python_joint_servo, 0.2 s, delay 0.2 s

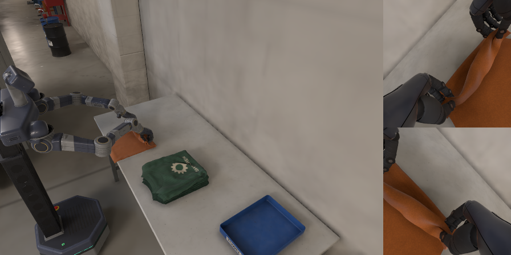R joints 23 79 -92 58 67 -51 27, 671 -110 59, -5 -1 -100, 96 27 -6, 3, tips 18 42 122, 20 60 126, 4 60 126, -13 52 122, -28 55 109. L joints 25 74 -86 67 56 -58 33, 641 94 61, -6 2 -100, -97 26 6, 0, tips 22 -47 121, 25 -62 127, 4 -53 123, -13 -51 121, -27 -53 109. Torso joints 550. Base. Camera 215 -1534 1231, 41 70 -59, 86 -51 -1
right.servo_j([0.396, 1.375, -1.614, 1.009, 1.169, -0.884, 0.466])
right.gripper.move(0.003)
right.move_thumb(0.018, 0.042, 0.122)
right.move_index(0.020, 0.060, 0.126)
right.move_middle(0.004, 0.060, 0.126)
right.move_ring(-0.013, 0.052, 0.122)
right.move_little(-0.028, 0.055, 0.109)
left.servo_j([0.432, 1.286, -1.498, 1.167, 0.973, -1.008, 0.569])
left.gripper.move(0.000)
left.move_thumb(0.022, -0.047, 0.121)
left.move_index(0.025, -0.062, 0.127)
left.move_middle(0.004, -0.053, 0.123)
left.move_ring(-0.013, -0.051, 0.121)
left.move_little(-0.027, -0.053, 0.109)
torso.move(0.550)
base.move(0.000, 0.000, 0.000)

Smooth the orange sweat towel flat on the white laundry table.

right.servo_j([0.378, 1.371, -1.607, 0.972, 1.182, -0.881, 0.442])
right.gripper.move(0.000)
right.move_thumb(0.020, 0.069, 0.108)
right.move_index(0.020, 0.040, 0.118)
right.move_middle(0.004, 0.049, 0.121)
right.move_little(-0.028, 0.054, 0.109)
left.servo_j([0.417, 1.283, -1.494, 1.136, 0.978, -0.997, 0.553])
left.move_thumb(0.020, -0.072, 0.107)
left.move_index(0.020, -0.039, 0.117)
left.move_middle(0.004, -0.049, 0.121)
